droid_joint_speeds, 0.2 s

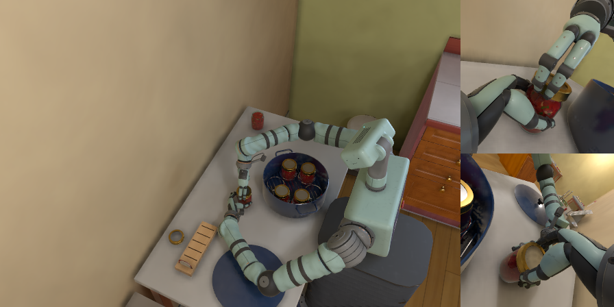R joints 86 26 -60 65 129 -85 -29, 540 47 934, 1 -1 -100, -23 97 -1, 58, tips 12 5 105, 18 75 106, 3 77 105. L joints 49 42 -45 79 140 -47 12, 540 48 882, -39 -86 -33, -91 41 0, 60, tips 13 -5 104, 17 -77 106, 3 -78 105. Torso joints 217. Base. Camera 105 937 2345, 32 -57 -76, -90 -44 -4

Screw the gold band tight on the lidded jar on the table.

[0.06, 0.55, -0.51, 1.21, -1.58, 1.40, 2.45, 0.46, 0.000, 0.000, 0.000, 0.000, 0.000, 0.000, 0.000, 0.000, 0.000, 0.00, 0.00, 0.01, -0.01, 0.01, -0.01, -0.01, 0.44, 0.000, 0.000, 0.000, 0.000, 0.000, 0.000, 0.000, 0.000, 0.000, 0.000, 0.000, 0.000, 0.00]
